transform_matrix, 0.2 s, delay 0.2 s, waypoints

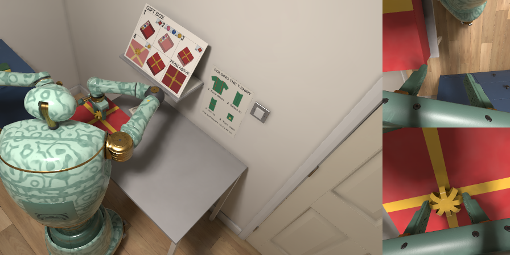R 443 -93 912, 0 0 -100, 71 71 0, 61. L 407 127 949, 0 0 -100, -44 90 0, 70. Base. Camera -572 -335 2097, 62 -17 -77, -6 -98 16
right matrix: -0.705 0.709 0.000 0.443 0.709 0.705 0.005 -0.093 0.004 0.003 -1.000 0.912; gripper: 0.061
left matrix: -0.898 -0.441 -0.004 0.407 -0.441 0.898 0.001 0.127 0.003 0.002 -1.000 0.949; gripper: 0.070
base: 0.000 0.000 0.000

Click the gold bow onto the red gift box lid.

right matrix: -0.711 0.703 -0.001 0.442 0.703 0.711 0.005 -0.092 0.004 0.003 -1.000 0.908; gripper: 0.058
left matrix: -0.897 -0.442 -0.002 0.407 -0.442 0.897 0.002 0.127 0.001 0.003 -1.000 0.949
base: 0.000 0.000 -0.001
